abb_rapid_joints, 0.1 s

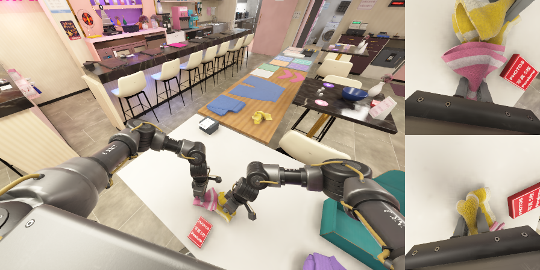R joints 68 14 -110 100 -54 -17 108, 368 -38 27, -11 24 -97, -87 45 21, 17. L joints 68 17 -108 94 -61 -8 74, 387 87 27, -21 -16 -97, -98 2 21, 18. Torso joints 835. Base. Head 15 45. Camera 128 21 754, 68 18 -71, 26 -97 0
T_ROB_R: MoveAbsJ [67.5,14.0,-110.2,99.7,-54.3,-17.4,108.1], vmax, fine, tool0;
T_ROB_R: g_MoveTo 16.7;
T_ROB_L: MoveAbsJ [68.5,17.0,-108.0,94.2,-61.1,-8.1,74.1], vmax, fine, tool0;
T_ROB_L: g_MoveTo 18.3;
Set_torso [835.4];
Set_base [0.0,0.0,0.0];
Set_head [15.1,45.0];

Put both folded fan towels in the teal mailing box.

T_ROB_R: MoveAbsJ [69.4,14.1,-110.1,102.3,-55.6,-17.4,110.7], vmax, fine, tool0;
T_ROB_R: g_MoveTo 8.6;
T_ROB_L: MoveAbsJ [69.8,17.5,-107.2,96.7,-62.5,-8.0,76.2], vmax, fine, tool0;
T_ROB_L: g_MoveTo 9.5;
Set_torso [834.3];
Set_base [-0.2,0.0,0.0];
